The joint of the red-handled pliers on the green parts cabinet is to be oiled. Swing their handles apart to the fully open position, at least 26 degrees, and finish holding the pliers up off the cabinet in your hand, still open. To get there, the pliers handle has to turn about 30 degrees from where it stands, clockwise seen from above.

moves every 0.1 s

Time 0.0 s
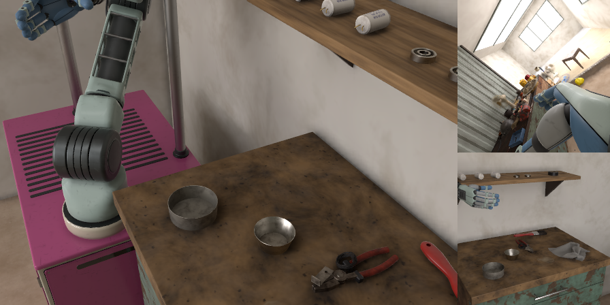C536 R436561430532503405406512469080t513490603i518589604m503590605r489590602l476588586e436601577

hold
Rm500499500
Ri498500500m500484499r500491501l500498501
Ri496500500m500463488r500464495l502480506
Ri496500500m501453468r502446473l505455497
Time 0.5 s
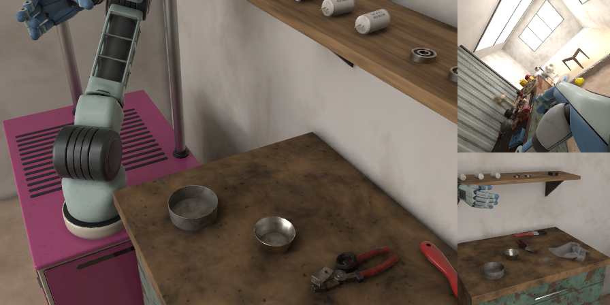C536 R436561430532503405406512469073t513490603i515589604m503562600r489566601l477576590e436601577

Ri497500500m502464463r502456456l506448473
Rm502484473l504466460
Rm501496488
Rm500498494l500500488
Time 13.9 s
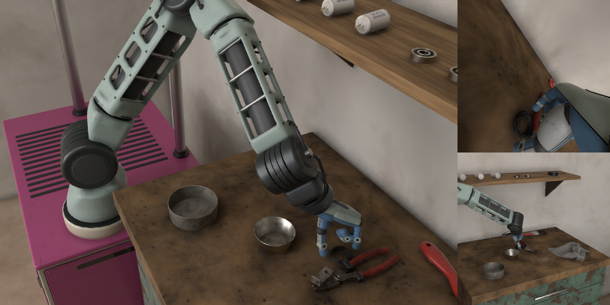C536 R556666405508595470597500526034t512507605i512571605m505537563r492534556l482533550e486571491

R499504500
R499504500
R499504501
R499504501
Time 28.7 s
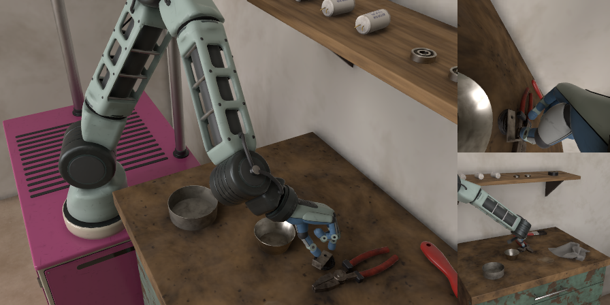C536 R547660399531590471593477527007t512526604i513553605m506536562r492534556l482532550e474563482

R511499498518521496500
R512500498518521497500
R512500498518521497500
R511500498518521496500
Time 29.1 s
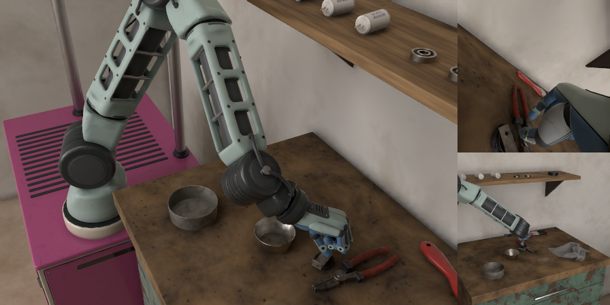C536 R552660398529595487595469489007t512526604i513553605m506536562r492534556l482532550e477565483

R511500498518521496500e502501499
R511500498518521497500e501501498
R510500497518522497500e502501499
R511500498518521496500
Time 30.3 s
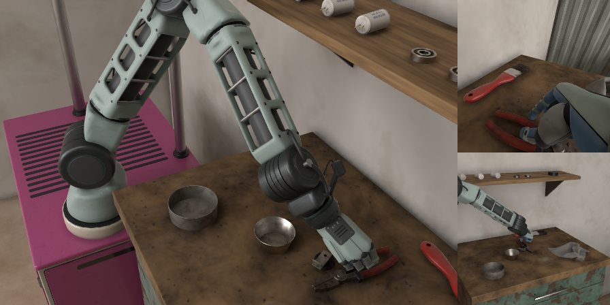C536 R565662396547585523545499411007t512526604i513553605m506536562r492534556l482532550e482568483

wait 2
R499498500
Rt500502500i500497500
R500500501t500505500i500495500
R501502502i500495500
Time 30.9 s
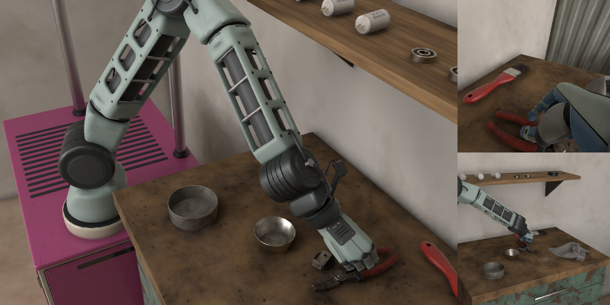C536 R566662396547585524545500411002t513528604i513550606m506536562r492534556l482532550e483568483

R502503503t500505500i501494500
R502503503500501500500t500504500i501494500
R502503502t500504500i501494500
R502503502t500505500
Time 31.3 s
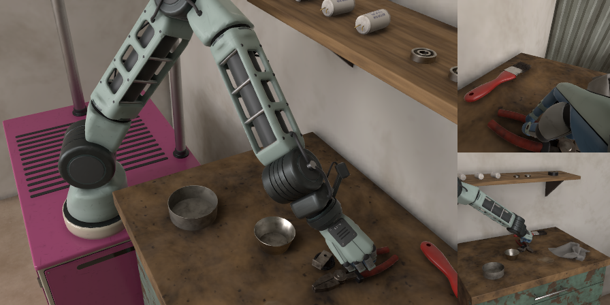C536 R567664397547585523544500410000t513533605i514544606m506536562r492534556l482532550e484569483

R502503502t500502500i500497499
R502503503t501507498i501492498m500500499r500500499l500501499
R502503503t501506498i501494498m500500498r500500498l500500498
R502503502m500500497r500500497l500500498
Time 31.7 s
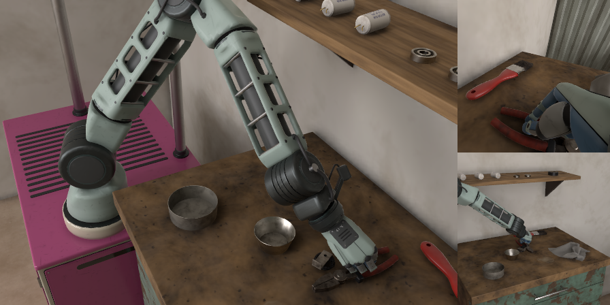C536 R568666398547585523544500410000t513534605i514542605m506537561r492534554l482533549e486571484

R501503502l500500498
R501504502m500500498r500500498
R500504501t500505498i501495498r500501498l500501499
R500504501m500500499l500501499
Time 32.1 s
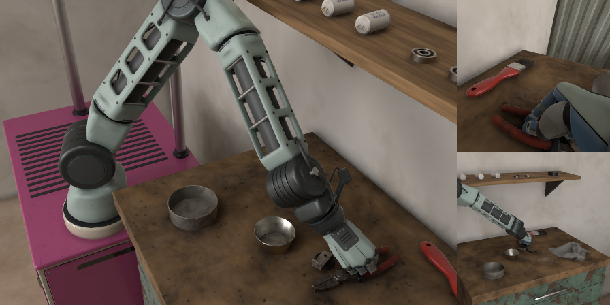C536 R569668398547585523544500410000t513534604i514543605m506537558r492534552l482533547e488572484

R500504501m500500499
R500504501t500504498
R499498501t500505498i501494498
R500498501m500500499r500501499l500500499
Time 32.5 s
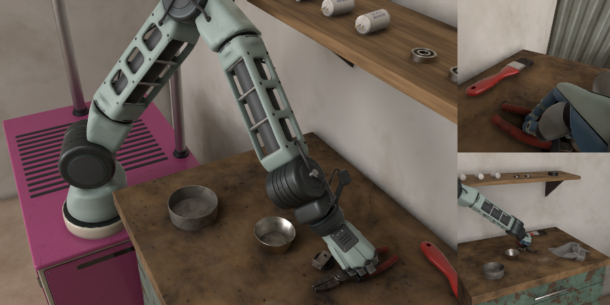C536 R569669398547585523544500410000t513535604i515543605m506537557r492534551l482534546e488572484

hold
Rm500500499
Rt500505498r500500499
hold
Rt501504498i501495498
R499498500t500497499i500503500m500500501r500499501l501500501
Rt500486501i499515502m500500504r500500503l500500501
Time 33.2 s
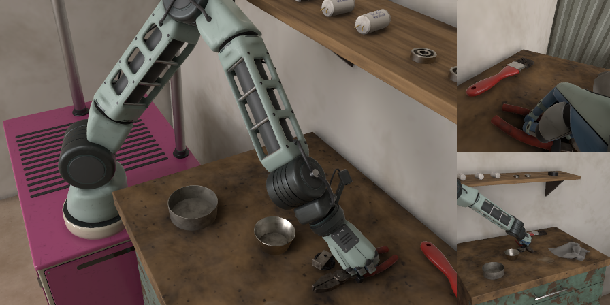C536 R569669398547585523544500410000t513534603i515543605m506537556r492535550l482534545e488572484

R500498500t499479501i498522501m500500505r500500504l501498503
R500498499t500480501i498522500m500500505
Rt500484500i498516498
R500499499i498510497r500500501l500500501
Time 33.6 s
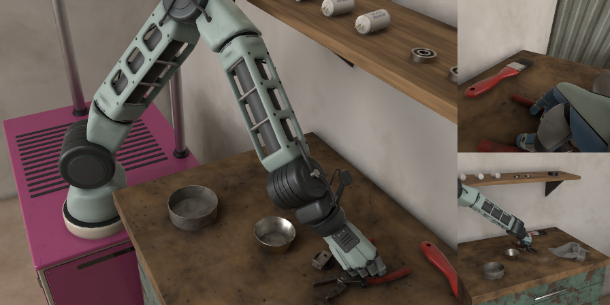C536 R569668398547585523544500410023t513515604i513564606m506536562r492535554l483532548e488572484

Ri498506498r500500501
R500498499
Rr500499501l500501501
R500497499t500499500i500503501
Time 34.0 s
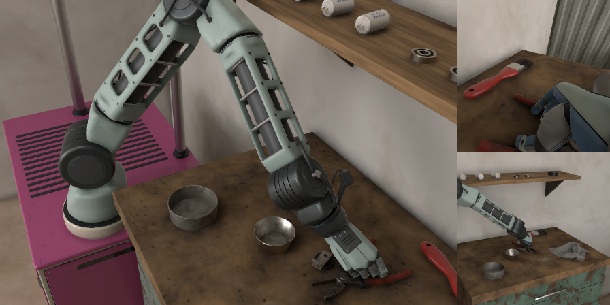C536 R570668397547585523544500410024t513514604i512564603m506536562r492535555l482532549e489573484

R500492500t500506500i501496501m500500498r500499499l500501500
R499486500499499500500t500507500i501495501m500500497r500500497l500500498
R496482500497494501500
R494484499493489502500t500497501i500502501m500500502r500500502l500500501
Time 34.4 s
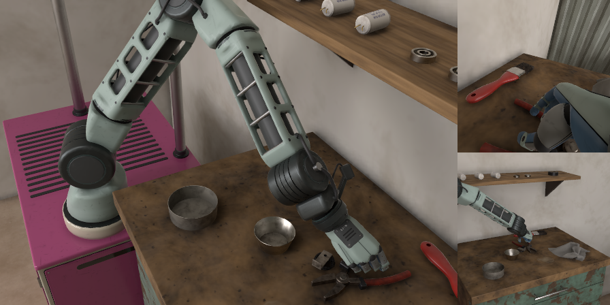C536 R569664397546586523548498412016t513519604i513560605m506537560r492534553l482533548e486571484

R493490498489484503500r500500502
R493495499487479504500e497498493
R491498498487478505500t500498500r500500501e498499491
R490498498486477505500e499499492
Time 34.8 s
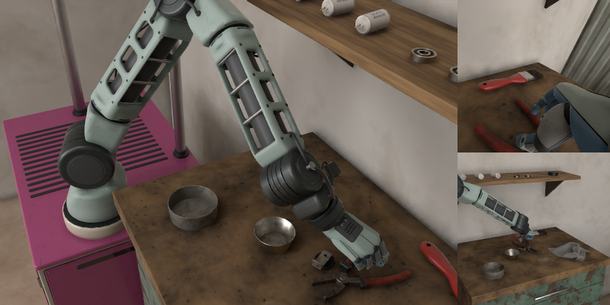C536 R566661396534592519571488431022t513515605i513564605m506536563r492534555l482533550e484569481

R491499499486477505500e500500493
R491499498486477504500e500500492
R490499498486477504500e500500492
R490498499486477505500e499500494
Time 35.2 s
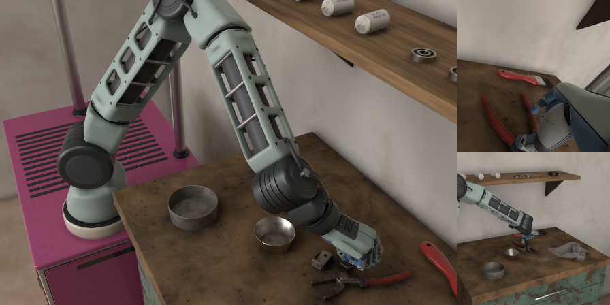C536 R561662395523597508591482463023t513515605i513564605m506537563r492534555l482533550e484569478

R490498499486477505500e500500494
R490499498486477505500e500500494
R491499499486477505500e499500494
R490499499486477505500
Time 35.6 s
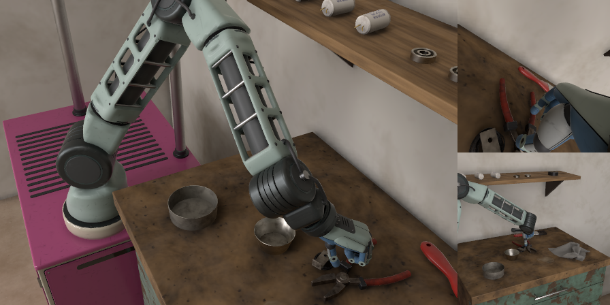C536 R557662393515599494599485501023t513515605i513564605m506537563r492534555l482533550e484569475

R490499499486478504500
R491500499487479504500
R492499499489482504500
R493499500491486503500
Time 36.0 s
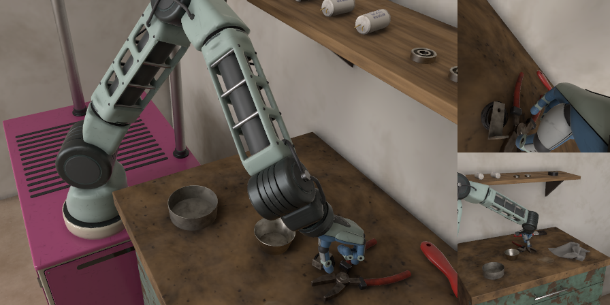C536 R553662392513597479594495533023t513515605i513564605m506537563r492534555l482533550e484569474

R495499500494490502500e497498498
R497499500496493502500
hold
R499499501
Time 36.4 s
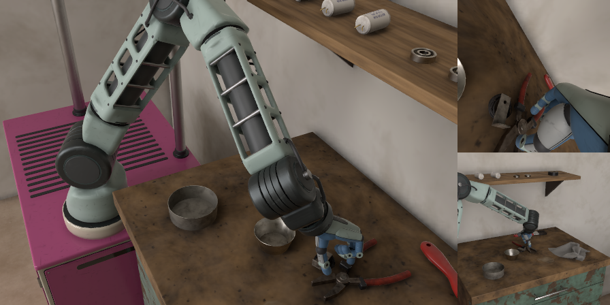C536 R552662392513596474590500544023t513515605i513564605m506537563r492534555l482533550e483569474

hold
hold
Rt500496500i500504500
Rt500491500i500509500
hold
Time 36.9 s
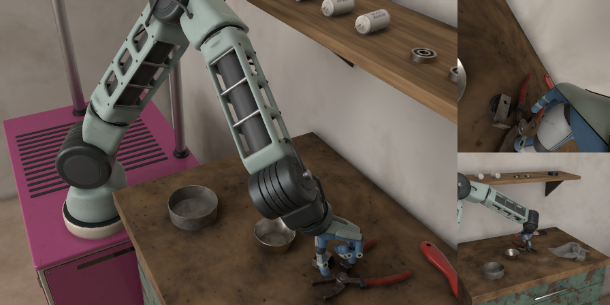C536 R552662392513596474590500544031t513509605i513570606m506537563r492534555l482533550e483569474

hold
Ri500502500
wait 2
R500501500
R500503498499499500500
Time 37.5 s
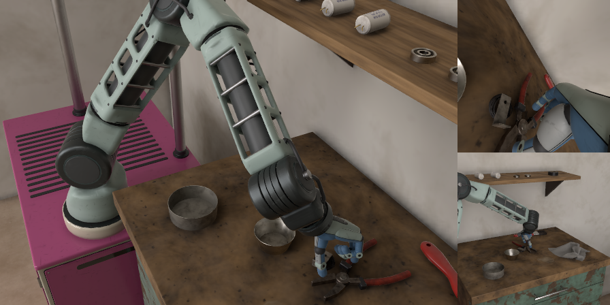C536 R552662392513596474590500544036t513506605i513573606m506537563r492534555l482533550e484569474

R500504498
R500503498500499499500
R500503498
R500504498500499500500
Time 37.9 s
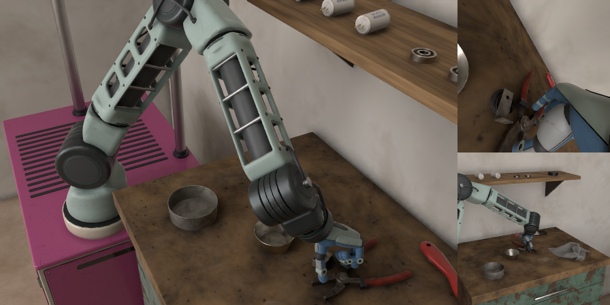C536 R552664390514596474589499545036t513506605i513573606m506537563r492534555l482533550e485571472

R501504499
R501504499500499500500
R500504499
R500504498e508506501
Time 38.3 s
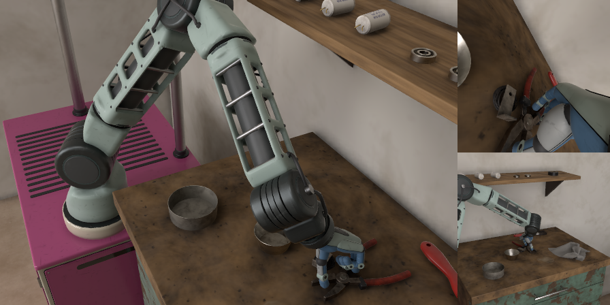C536 R553667389514596474589500546036t513506605i513573606m506537563r492534555l482533550e487572471

R500504499e510507503
R500504501e509507504
R499504500
R499504501
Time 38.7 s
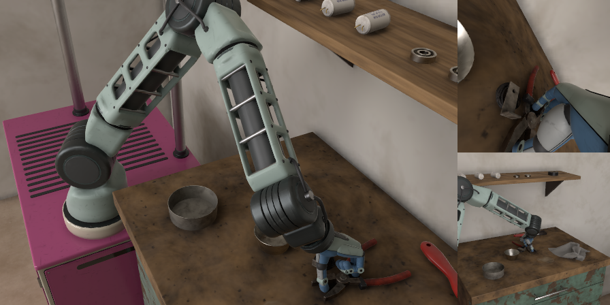C536 R553669389514596474589500546036t513506605i513573606m506537563r492534555l482533550e491575473

R499499501
hold
hold
hold
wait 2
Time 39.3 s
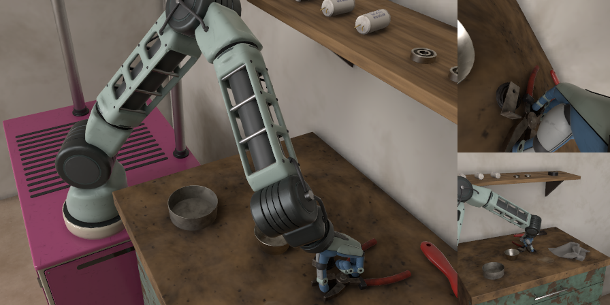C536 R553669389514596474589500546036t512506605i513573605m506537563r492534555l482533550e491575473

R499498500500499500500t500504500i500496500
hold
R500498501t500504500i500496500
Rt500503500i500495500
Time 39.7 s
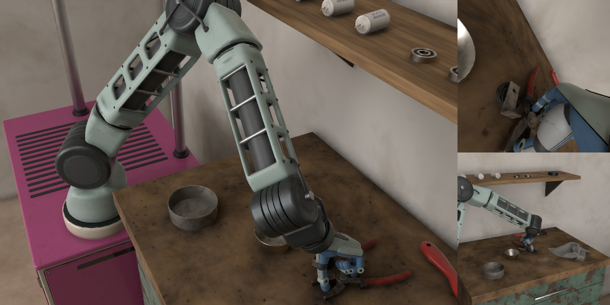C536 R553669389514596474588500547031t512509605i513569606m506537563r492534555l482533550e491575473

Rt500503500
Rt500503500i500495500
Rt500504500i500495500
Rt500504500i500494500
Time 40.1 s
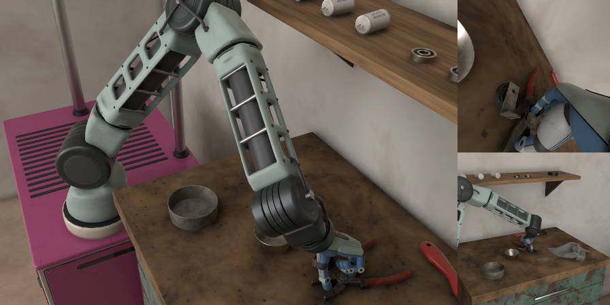C536 R553668389514596474588500547025t513512605i513564606m506537563r492534555l482533550e491575473

Rt500504500i500494500
Rt500505500i500494500
Rt500505500i500499500
Rt500505500
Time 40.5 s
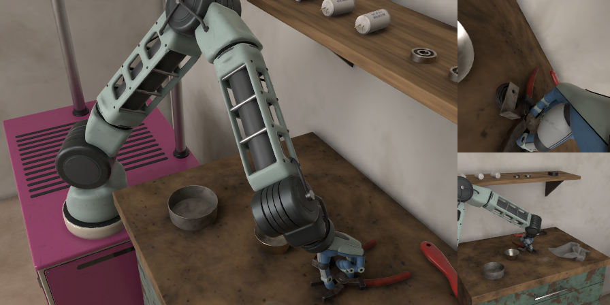C536 R553668389514596474588500547017t513518605i513559606m506537563r492534555l482533550e491575473

Rt500505500
Rt500505500
Rt500506500
Rt500506500
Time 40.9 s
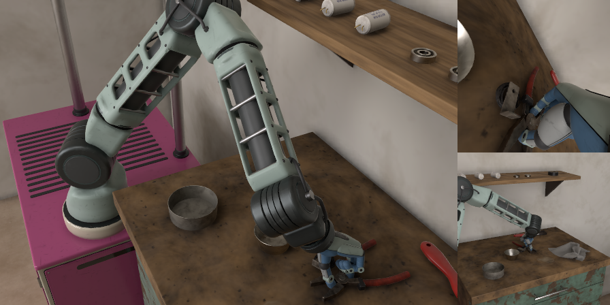C536 R553668389514596474588500547014t513522605i513560606m506537563r492534555l482533550e491575473

Rt500507499
Rt500507499
Rt500507499
hold
Rt500507499
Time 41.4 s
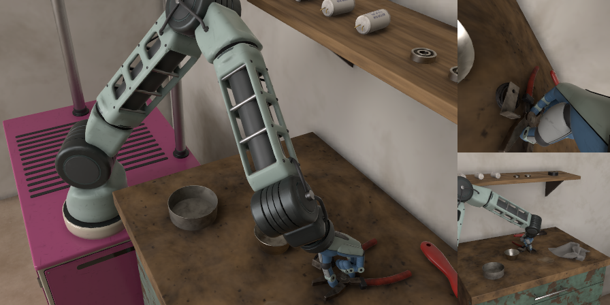C536 R553668389514596474588500547011t512526605i512563606m506537563r492534555l482533550e491575473

hold
Rt500507499
Rt500507499
Rt500508499
hold
Rt500509499
Rt501507498i501493499
Rt502516494i502484496m500500498r500500498l500500499
Rt503523490i503476493m500500497l501500498
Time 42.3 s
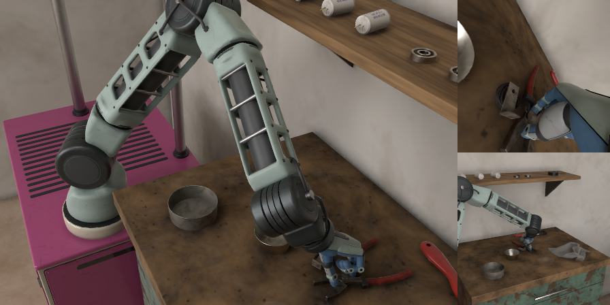C536 R553668389514596474588500547008t513529605i512563606m506537562r492534555l482533549e491575473

Rt503526488i503474492r500500497
Rm500500497l501500498
R499498500m500500497r500500498l500500498
R499494500r500500498l500500498
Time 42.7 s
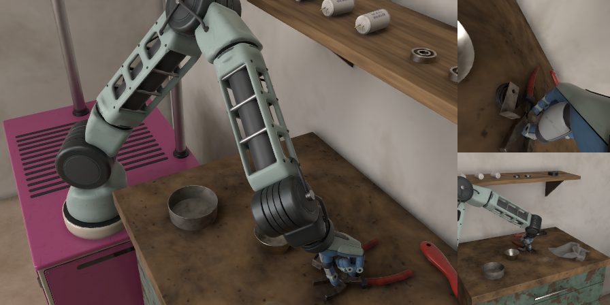C536 R553668389514596474588500547006t513531605i512562605m506537558r492534552l482533547e491575473

R499490501t502524490m500500497r500500498l500500498
R499487501
R499484500m500500497r500500498l500500498
R499480500500500500500
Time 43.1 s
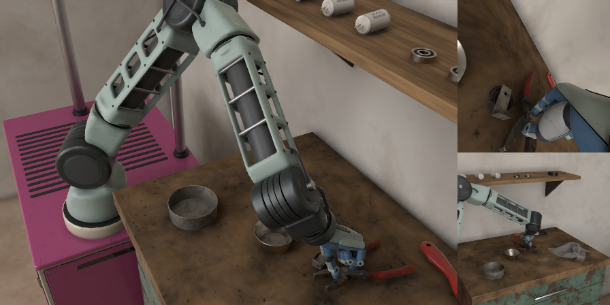C536 R553663389514596474588500547005t513531605i512562605m506537555r492534550l482533545e489573474

R499476502
R496473503m500501498r499501498l500501499e486489504
R494471505e482487504
R491470506e481487506
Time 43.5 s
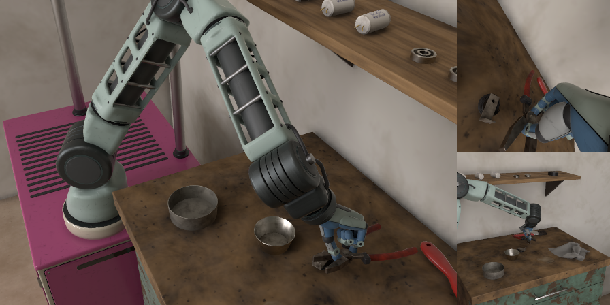C536 R551652390513596474588500547006t513531605i512562605m506538553r491534548l482534544e484569476

R489472507e481487507
R490476507e482489506
R492479506
R494484505
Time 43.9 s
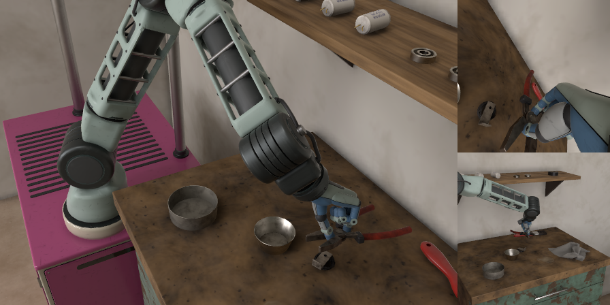C536 R548643393513596474588500547006t512531605i512562605m506538553r491534548l482534543e476565479

R495489503
R497493502
hold
hold
